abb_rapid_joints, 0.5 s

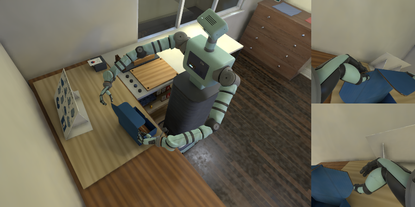R joints 71 40 -93 32 -2 47 137, 678 -207 989, 1 87 -50, 100 -2 0, 33, tips 13 17 104, 17 62 105, 4 62 105. L joints 44 33 -27 60 125 -41 18, 640 136 1021, 4 -96 -28, -100 -4 -1, 0, tips 13 -34 104, 19 -43 105, 4 -43 105. Torso joints 332. Base. Camera 962 585 2050, -42 -45 -79, -80 59 9
T_ROB_R: MoveAbsJ [70.5,40.0,-93.0,32.5,-2.1,46.8,136.5], vmax, fine, tool0;
T_ROB_R: g_MoveTo 32.7;
T_ROB_R: Set_thumb [12.8,16.6,104.3];
T_ROB_R: Set_index [17.4,61.8,105.2];
T_ROB_R: Set_middle [3.6,62.0,105.0];
T_ROB_L: MoveAbsJ [43.9,33.1,-27.3,60.4,125.2,-41.3,17.7], vmax, fine, tool0;
T_ROB_L: g_MoveTo 0.0;
T_ROB_L: Set_thumb [13.1,-33.5,104.1];
T_ROB_L: Set_index [18.8,-43.2,105.4];
T_ROB_L: Set_middle [3.8,-43.1,104.9];
Set_torso [332.0];
Set_base [0.0,0.0,0.0];

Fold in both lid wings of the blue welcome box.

T_ROB_R: MoveAbsJ [71.8,40.5,-93.1,39.3,-1.9,40.7,138.1], vmax, fine, tool0;
T_ROB_R: g_MoveTo 17.0;
T_ROB_R: Set_thumb [12.9,23.9,104.3];
T_ROB_R: Set_index [17.4,53.8,105.2];
T_ROB_R: Set_middle [3.6,53.8,105.1];
T_ROB_L: MoveAbsJ [44.4,40.8,-37.3,67.5,111.1,-31.3,29.9], vmax, fine, tool0;
T_ROB_L: g_MoveTo 4.2;
T_ROB_L: Set_thumb [13.1,-29.4,104.6];
T_ROB_L: Set_index [18.1,-46.5,105.7];
T_ROB_L: Set_middle [3.9,-46.2,105.1];
